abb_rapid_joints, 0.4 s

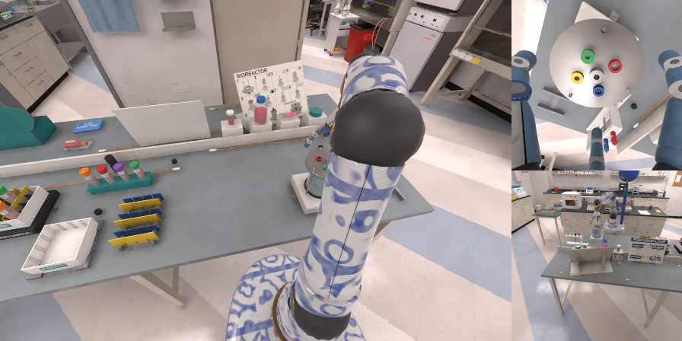R joints 15 16 -18 89 5 76 -33, 447 -217 245, -1 1 -100, 100 -2 -1, 142, tips 0 -83 146, 73 42 145, -73 42 145. Torso joints 527. Base. Head -12 48. Camera 17 135 690, 66 -14 -74, -21 -98 0
MoveAbsJ [14.7,16.0,-18.3,89.1,5.2,76.4,-32.6], vmax, fine, tool0;
g_MoveTo 142.1;
Set_thumb [0.0,-83.3,145.9];
Set_index [73.1,42.2,145.1];
Set_middle [-72.7,42.1,145.3];
Set_torso [527.0];
Set_base [0.0,0.0,0.0];
Set_head [-12.0,47.9];

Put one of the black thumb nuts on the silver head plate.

MoveAbsJ [12.9,15.0,-17.0,90.3,4.7,75.6,-33.5], vmax, fine, tool0;
g_MoveTo 139.2;
Set_thumb [0.0,-76.6,146.6];
Set_index [65.7,37.9,146.3];
Set_middle [-65.3,37.9,146.4];
Set_base [-0.2,0.2,0.0];
